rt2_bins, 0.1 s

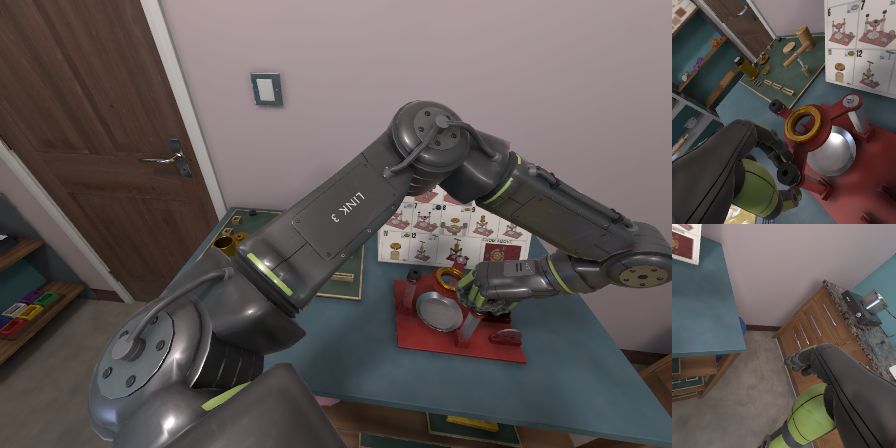R 423 -296 251, 0 0 -100, 100 0 0, 96, tips 15 -12 123, 21 106 124, 4 106 125, -13 107 122, -28 104 102. L 476 113 154, 0 0 -100, 38 -92 0, 30, tips 15 -24 125, 24 -70 126, 6 -69 125, -10 -40 66, -22 -39 60. Base. Head 51 38. Camera 78 65 574, 50 61 -62, 77 -63 0

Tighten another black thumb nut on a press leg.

0 128 128 128 128 128 128 0 128 128 128 128 128 128 128 128 128 128 128 128 128 128 128 128 128 128 128 128 128 198 128 126 128 128 131 128 128 132 128 128 128 128 128 128 128 128 128 128 128 128
